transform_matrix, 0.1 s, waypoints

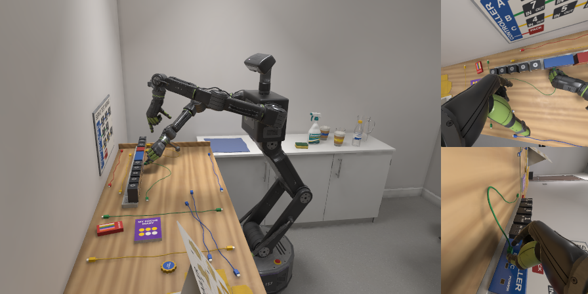R 676 -82 56, 77 5 -64, 1 100 9, 9, tips 15 29 125, 15 64 126, 7 42 72, -10 40 65, -21 39 59. L 605 63 324, -45 -19 -87, -80 -35 49, 71, tips 15 12 123, 15 -105 124, 6 -44 75, -10 -40 67, -21 -39 60. Base. Camera 709 1628 781, -25 -90 -35, -97 25 3
right matrix: -0.644 0.013 0.765 0.676 0.077 0.996 0.048 -0.082 -0.761 0.090 -0.642 0.056; gripper: 0.009; thumb: 0.015 0.029 0.125; index: 0.015 0.064 0.126; middle: 0.007 0.042 0.072; ring: -0.010 0.040 0.065; little: -0.021 0.039 0.059
left matrix: 0.397 -0.803 -0.445 0.605 -0.918 -0.347 -0.193 0.063 0.001 0.485 -0.874 0.324; gripper: 0.071; thumb: 0.015 0.012 0.123; index: 0.015 -0.105 0.124; middle: 0.006 -0.044 0.075; ring: -0.010 -0.040 0.067; little: -0.021 -0.039 0.060
base: 0.000 0.000 0.000

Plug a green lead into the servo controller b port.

right matrix: -0.654 -0.010 0.757 0.674 0.046 0.998 0.053 -0.083 -0.755 0.069 -0.652 0.057; index: 0.015 0.063 0.125; middle: 0.007 0.043 0.074; ring: -0.010 0.041 0.065; little: -0.021 0.039 0.060
left matrix: 0.397 -0.803 -0.445 0.605 -0.918 -0.347 -0.193 0.063 0.001 0.485 -0.874 0.325; thumb: 0.015 0.011 0.123; index: 0.015 -0.106 0.123; ring: -0.010 -0.040 0.066; little: -0.021 -0.039 0.059
base: 0.000 0.000 0.001
